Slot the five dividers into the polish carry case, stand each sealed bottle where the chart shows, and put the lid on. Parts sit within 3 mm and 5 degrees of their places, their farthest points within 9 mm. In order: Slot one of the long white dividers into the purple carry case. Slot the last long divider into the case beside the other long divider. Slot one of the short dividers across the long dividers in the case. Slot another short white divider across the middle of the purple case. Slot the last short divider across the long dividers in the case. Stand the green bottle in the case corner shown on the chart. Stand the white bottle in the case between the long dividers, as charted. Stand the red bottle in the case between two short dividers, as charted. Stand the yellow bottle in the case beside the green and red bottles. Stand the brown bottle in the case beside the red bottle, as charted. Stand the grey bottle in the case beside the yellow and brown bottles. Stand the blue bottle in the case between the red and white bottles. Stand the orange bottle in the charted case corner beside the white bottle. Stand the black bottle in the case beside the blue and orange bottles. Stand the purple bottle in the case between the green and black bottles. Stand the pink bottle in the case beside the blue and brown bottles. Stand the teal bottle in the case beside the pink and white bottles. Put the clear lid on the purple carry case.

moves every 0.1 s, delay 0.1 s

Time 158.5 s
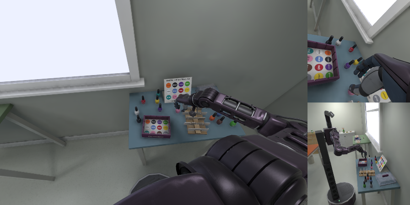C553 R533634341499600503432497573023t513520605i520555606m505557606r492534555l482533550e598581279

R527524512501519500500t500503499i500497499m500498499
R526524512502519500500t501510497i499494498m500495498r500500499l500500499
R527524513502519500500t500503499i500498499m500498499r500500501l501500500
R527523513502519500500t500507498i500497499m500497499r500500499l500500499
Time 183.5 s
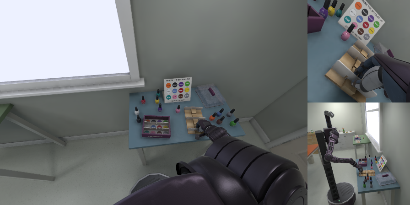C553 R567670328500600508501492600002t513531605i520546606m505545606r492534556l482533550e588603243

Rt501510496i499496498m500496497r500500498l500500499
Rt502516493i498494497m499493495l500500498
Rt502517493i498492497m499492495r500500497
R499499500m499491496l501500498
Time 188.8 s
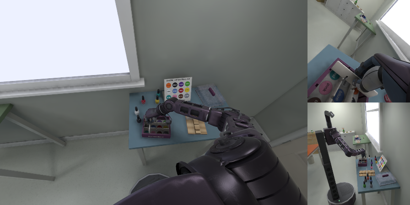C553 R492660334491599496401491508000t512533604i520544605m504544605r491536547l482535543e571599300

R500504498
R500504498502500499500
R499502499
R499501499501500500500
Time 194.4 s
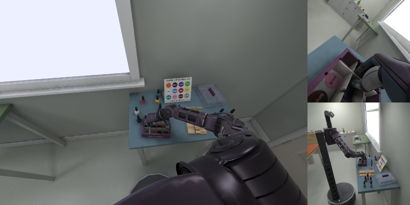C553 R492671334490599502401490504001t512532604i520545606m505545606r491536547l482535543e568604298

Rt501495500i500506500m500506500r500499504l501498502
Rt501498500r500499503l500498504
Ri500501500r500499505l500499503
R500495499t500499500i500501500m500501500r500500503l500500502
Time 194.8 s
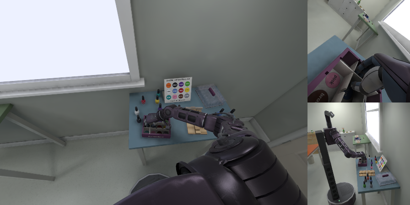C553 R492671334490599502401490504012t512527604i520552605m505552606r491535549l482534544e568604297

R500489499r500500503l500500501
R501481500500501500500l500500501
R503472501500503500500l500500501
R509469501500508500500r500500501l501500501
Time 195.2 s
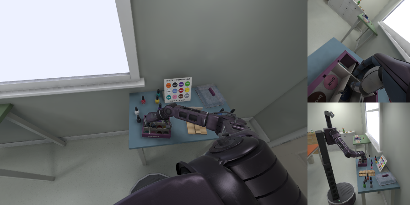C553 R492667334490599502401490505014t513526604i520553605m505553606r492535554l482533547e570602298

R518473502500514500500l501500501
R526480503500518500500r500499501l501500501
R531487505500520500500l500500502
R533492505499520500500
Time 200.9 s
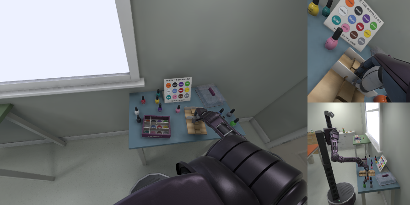C553 R567667348501600508506492599000t513532604i520544605m505544605r492534551l482533546e587604261

R497477499500497501500r500500498l500500498
R495472499500493500500e519477504
R488471498500488500500e521471508
R482475496500483500500r500501499l500501499
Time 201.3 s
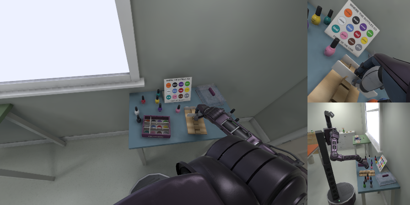C553 R566657348500600509499491600000t513532604i520544605m505544605r492534549l482533544e592598261

R476482495499481501500
R473487494499481501500
R471491494499480501500
R470494494500480500500r500501499l500501499
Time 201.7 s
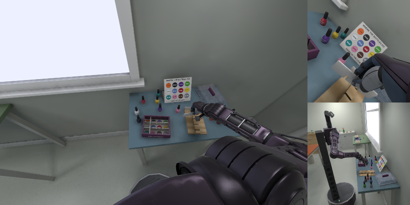C553 R556650345497600507473492596000t513532604i520544605m505544605r492535548l482534544e598587266

R469497493500480500500
R469498493500481501500
R468498494499481501500
R468498494499480501500
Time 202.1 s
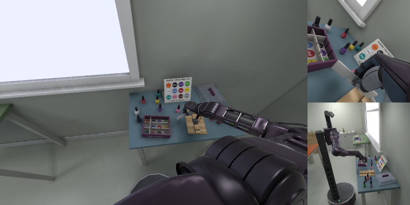C553 R544649343495600506447492585000t513532604i520544605m505544605r492535547l481535543e600581274

R469498494499480501500
R470498493499481501500
R470498493500481501500
R469498493500480501500
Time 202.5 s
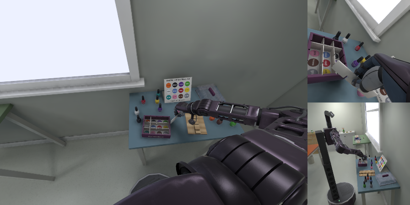C553 R531649340493600503426493567000t513532604i520544605m505544605r492535547l481535543e598575286

R469498494500480500500
R469498494499481500500
R469499493499481501500
R468499492499480501500
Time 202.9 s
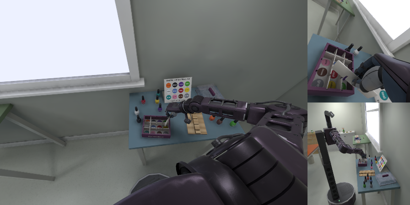C553 R519648337492600500411493544000t513532604i520544605m505544605r492535547l481535543e593577292

R469501492500480501500
R469505493500480501500
R473511494500482500500
R477516495500484500500
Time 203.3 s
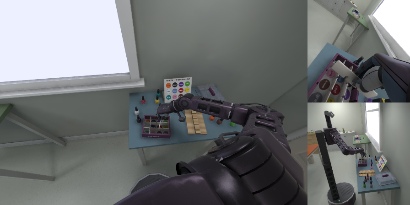C553 R508649334491600498403492521000t513532604i520544605m505544605r492535547l481535543e586586296

R485517496500490500500
R493515498500495501500
R498509499
R499503499500500500500
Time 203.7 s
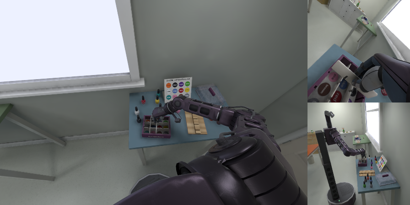C553 R502656333491599496401491505000t513532604i520544605m505544605r492535547l481535543e579594298

hold
hold
hold
R499502500500499500500
R499504500
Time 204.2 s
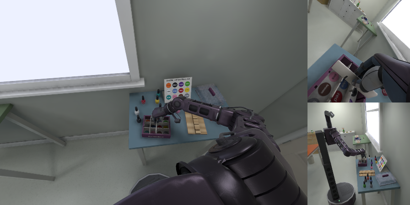C553 R502657333491600496401491505000t513532604i520544605m505544605r492535547l481535543e578594298

R499505500500498500500
R499505500500498500500
hold
hold
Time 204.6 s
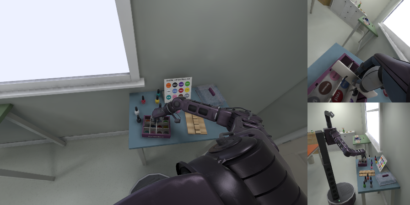C553 R502659333491599495400491503000t513532604i520544605m505544605r492535547l481535543e577596298

hold
R499503499
R500506499
R500506499501500500500
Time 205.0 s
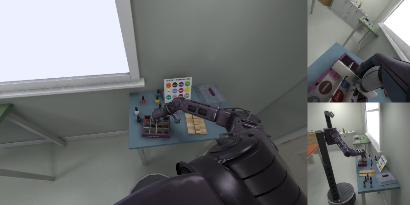C553 R502660333491599495400491502000t513532604i520544605m505544605r492535547l481535543e577596298

R499504500503500500500
R499503499504500500500
R499503498503500500500
hold
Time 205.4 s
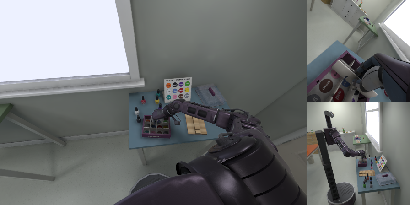C553 R502662333491600499400491502000t513532604i520544605m505544605r492535547l481535543e577597297

hold
hold
R499505500
R500511500t501516493i498491496r499501499
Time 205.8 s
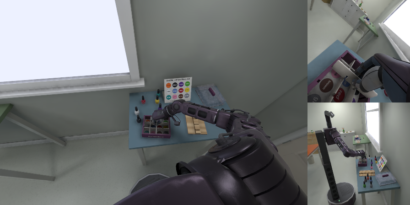C553 R502662333491600500400491502000t513532604i520544605m505544605r492535547l481535543e577597297

R500514500
R500514500
R499512499
R499511499
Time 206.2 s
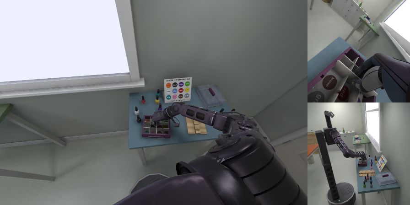C553 R502668333491600500400491502000t513532604i520544605m505544605r491536547l481535543e575600296

R499509500
R499506500
hold
hold
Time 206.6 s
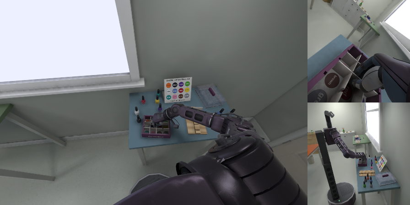C553 R502671334491600499400491502000t513532604i520544605m505544605r491536547l481535543e573602295

R500501500t501512496i498494498m500493497
Rt500504499i499498499m500498499
Rt500499500i500501500m500501500
Rt500497500i500503500m500503500
Rt500495500i500505500m500505500
hold
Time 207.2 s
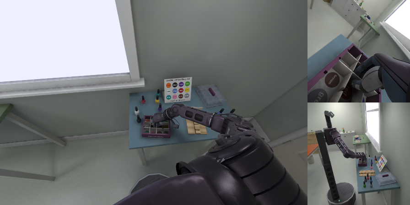C553 R502671334491600500400491502003t513530604i520546605m505546605r491536547l481535543e573602295

Rt500499500i500505500m499505500r500500501l500500501
Rt500499500m500503500r501497503l501498503
R499498499t500499500i500503500m500503500r500499504l501498505
R499493499r500498504l500499503
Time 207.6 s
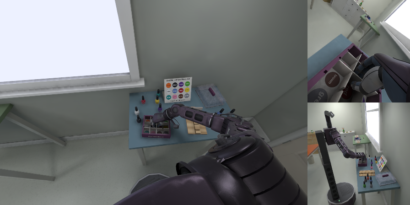C553 R502671333491600500400491502012t513527604i520552605m505551605r492535549l482534544e573602295

R499486500r500500505l500500501
R501476501500502500500m500501500l500500501
R505470502500505500500r500500503
R513471505500510500500
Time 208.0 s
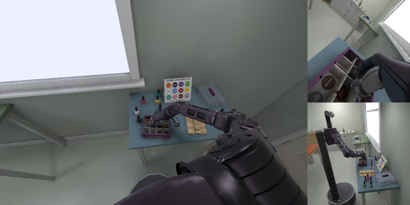C553 R503664334491600500400491504014t513526604i520553605m505553605r492534554l482534547e576599296

R520477509500516500500r500500501l500500501
R525484513500519500500l500500501
R528489514500520500500l500500501
R529494515500520500500l500500501
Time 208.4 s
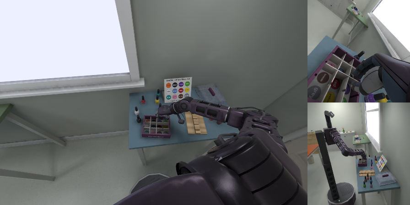C553 R511656338491600502404491526014t513526604i520553605m505553605r492534555l482534548e584590295

R529496514500519499500
R529498515500520499500
R529498515500520500500l501500501
R530498515500520500500l501499501
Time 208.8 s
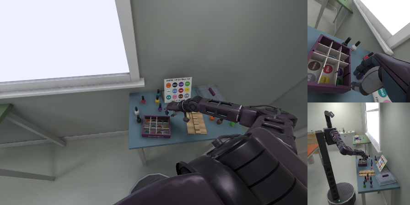C553 R524654345492600504415491552014t513526604i520553605m505553605r492534555l481534549e590583292

R530498514500520499500
R529498514500520499500
R529498515500520500500
R529499515500519500500
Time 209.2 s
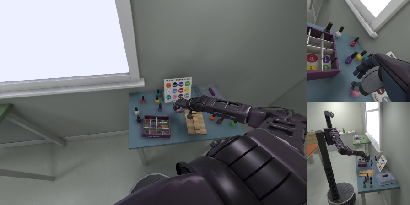C553 R536653351494600506433491574014t513526604i520553605m505553605r492534555l482533550e594580289

R529499515500520499500
R529498515500520499500
R530498515500520499500
R530499515500520499500
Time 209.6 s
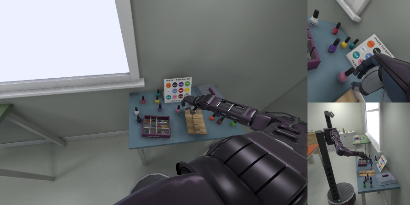C553 R547653357496600507453492588014t513526604i520553605m505553605r492534555l482533550e595582284

R529501515501520499500
R528505515501520499500
R527509514500519499500
R522516512500518500500
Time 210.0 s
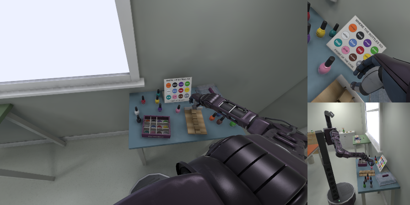C553 R560653363498600508479491598014t513526604i520553605m505553605r492534555l482533550e594588281

R517521509500516500500
R509521505500510499500
R503517502500505499500
R499509500
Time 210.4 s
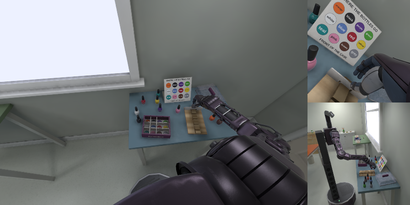C553 R568662368500600508501492600014t513526604i520553605m505553605r492534555l482533550e588597280

hold
hold
hold
R500506500
R500513500
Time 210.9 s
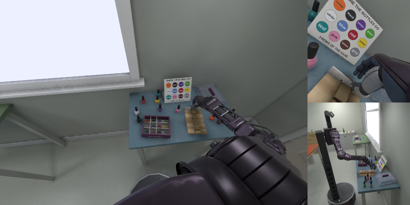C553 R568663368500600508502492600014t513526604i520553605m505553605r492534555l482533550e586599280

R499516500
R499514500501500500500
R499508500
R499503499
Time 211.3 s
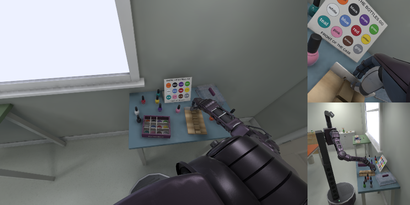C553 R568669368500600508502492600014t513526604i520553605m505553605r492534555l482533550e584601281

hold
Rt500503501i500495500m500495500
hold
Rt500504500i500495500m500495500
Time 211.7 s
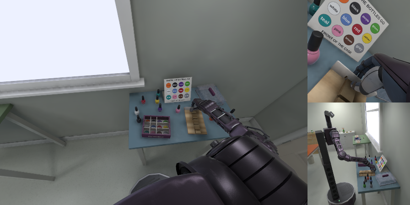C553 R568670368500600509502491600013t513527604i520552605m505552605r492534555l482533550e583602281

Rt500506500i500494500m500495500
Rt500506500i500495500m500495500
Rt500505500i500495500m500495500
Rt500504498i499497499m500498499
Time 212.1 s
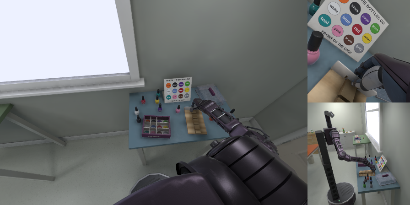C553 R568670368500600509502491600001t513531605i520545606m505546606r492534555l482533550e583602281

Rt501511495i499494497m500496497r500500498l500500499
Rt502518492i498492496m499493495l500500498
Rt502520492i498493496r500500497l501500498
R499499499t502521492i498492497m499492497l501500498
R499494499t503521492r500500498l501500498
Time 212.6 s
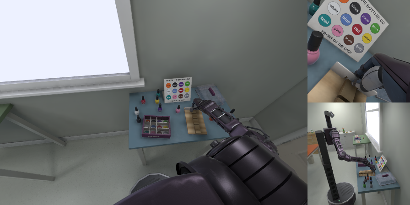C553 R568670368500600509502491600000t512532605i520543606m505544605r492534553l482533548e583602281

R499490500t503520492i498492496r500500498l500500498
R500486500r500500498l500500498
R499483500500499500500
R497476500500497500500i498493497m500493496r500500498l500501498
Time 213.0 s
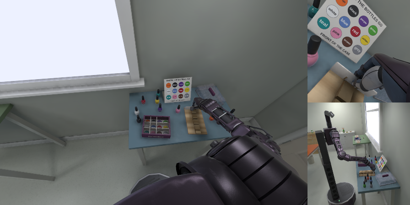C553 R568667368500600509502491600000t512532605i520542606m504544605r492534551l483533546e585601280

R494471501500495500500
R487470504499489501500
R480474506499484501500r500501498l500501499
R474478507499481500500
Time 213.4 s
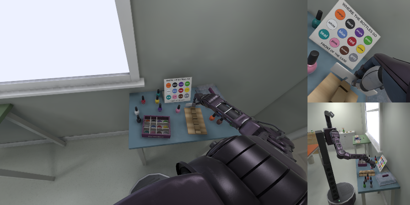C553 R566658368500600509497491600000t512532605i519542605m504544605r492534549l482534544e590593282

R470484506500480500500
R467488504500480501500
R466492500500481501500r499501499l500501499
R465495496499481501500
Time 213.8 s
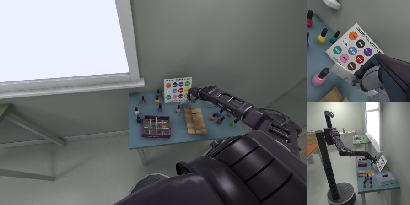C553 R555650371497600508470492595000t512532605i519542605m504544605r492535547l482534543e591585289

R466497493499480501500
R468498488500480501500
R469498484500481501500
R471499479499481501500
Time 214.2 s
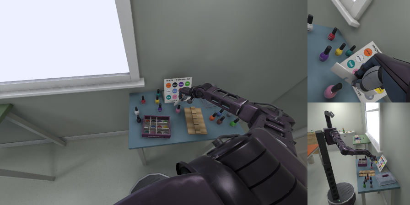C553 R540648368494600505442492581000t512532605i519542605m504544605r491535547l482535542e589584293

R473499477499480501500
R475499475500480500500
R477499473500481500500
R479499472499481501500
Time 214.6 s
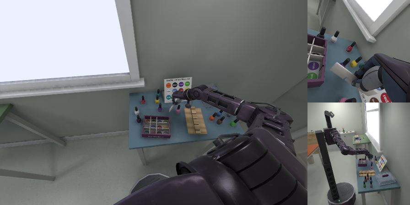C553 R529648359492600503422492562000t512532605i519542605m504544605r491535547l482535542e588584294

R480499471499480501500
R481500470499480501500
R481501470499481501500
R482504470499481500500
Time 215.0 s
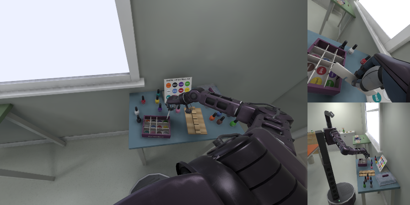C553 R521647348491600500408492538000t512532605i519542605m504544605r491535547l482535542e589585294

R482506471500481500500
R484512474500483501500
R486516479499485501500
R491518487499490500500
